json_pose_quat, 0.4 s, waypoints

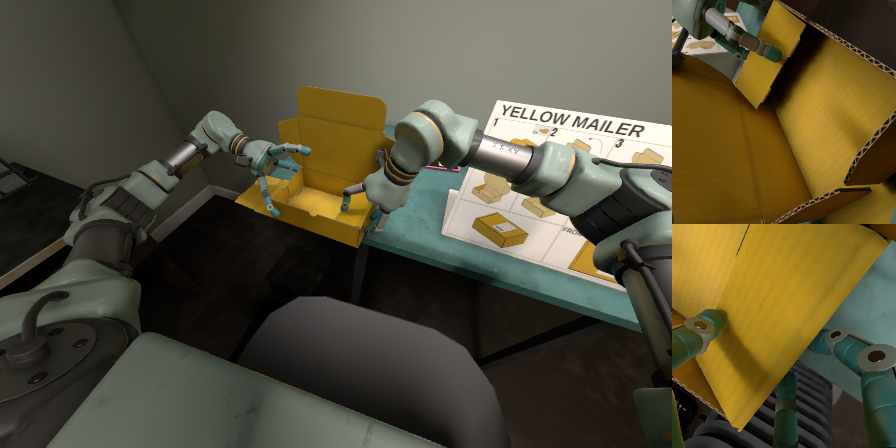R 466 63 45, 3 31 -95, -10 -95 -31, 57, tips 0 -57 147, 22 15 148, -21 14 148. L 508 247 82, -8 -92 -38, -85 26 -47, 142, tips 0 98 136, 84 -48 137, -84 -49 138. Base. Head 17 49. Camera 100 25 442, 63 19 -75, 30 -96 0
{"right": {"position": [0.466, 0.063, 0.045], "rotation": [0.156, -0.986, 0.052, -0.008], "gripper": 0.057, "thumb": [0.000, -0.057, 0.147], "index": [0.022, 0.015, 0.148], "middle": [-0.021, 0.014, 0.148]}, "left": {"position": [0.508, 0.247, 0.082], "rotation": [0.300, 0.382, -0.736, 0.472], "gripper": 0.142, "thumb": [0.000, 0.098, 0.136], "index": [0.084, -0.048, 0.137], "middle": [-0.084, -0.049, 0.138]}, "base": [0.000, 0.000, 0.000], "head": [0.300, 0.851]}

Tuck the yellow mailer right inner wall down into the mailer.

{"right": {"position": [0.466, 0.063, 0.041], "rotation": [0.106, -0.993, 0.054, -0.004], "gripper": 0.035, "thumb": [0.000, -0.049, 0.147], "index": [0.013, 0.007, 0.143], "middle": [-0.012, 0.007, 0.143]}, "left": {"position": [0.508, 0.246, 0.081], "rotation": [0.299, 0.386, -0.738, 0.466], "thumb": [0.000, 0.097, 0.137], "middle": [-0.081, -0.046, 0.140]}}
